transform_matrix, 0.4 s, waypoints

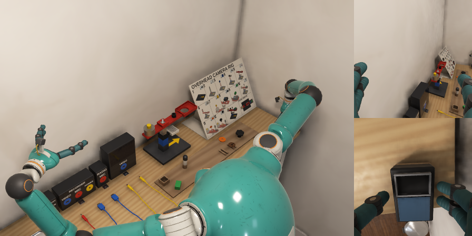R 232 -753 51, -2 0 -100, -10 -100 0, 69, tips 0 -44 146, 12 42 147, -12 42 146. L 465 343 472, 50 -87 -7, -87 -49 -12, 126, tips 0 75 145, 12 -74 147, -12 -74 147. Base. Camera -445 738 1297, 55 -56 -62, -70 -71 2
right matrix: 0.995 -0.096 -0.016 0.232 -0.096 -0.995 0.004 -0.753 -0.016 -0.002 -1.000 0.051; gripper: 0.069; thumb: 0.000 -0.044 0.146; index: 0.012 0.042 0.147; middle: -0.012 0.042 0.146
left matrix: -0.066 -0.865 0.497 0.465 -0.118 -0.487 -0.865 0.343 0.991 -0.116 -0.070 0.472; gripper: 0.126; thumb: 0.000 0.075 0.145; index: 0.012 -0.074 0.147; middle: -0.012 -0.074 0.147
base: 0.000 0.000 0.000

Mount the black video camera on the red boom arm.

right matrix: 0.995 -0.096 -0.020 0.233 -0.096 -0.995 -0.008 -0.753 -0.019 0.010 -1.000 0.052; gripper: 0.053; thumb: 0.000 -0.035 0.146; index: 0.012 0.034 0.147; middle: -0.012 0.034 0.146
left matrix: -0.066 -0.866 0.496 0.465 -0.118 -0.487 -0.865 0.343 0.991 -0.115 -0.070 0.472
